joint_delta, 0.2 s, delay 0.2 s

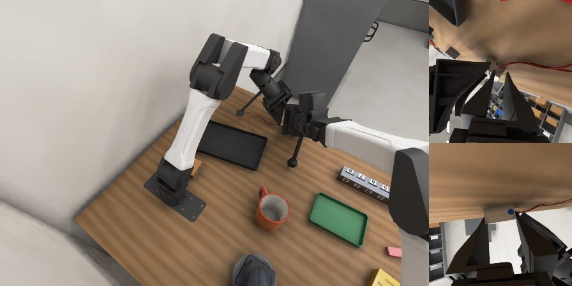R joints 47 41 84 6 103 11, 479 106 823, 67 39 -63, -50 87 1, 50. L joints 3 40 78 52 42 -42, 488 168 828, 6 -75 -66, 78 45 -44, 19. Camera -99 42 1437, 49 34 -80, 57 -82 0

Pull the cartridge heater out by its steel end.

R500499503495500500490 L505496524462499517497
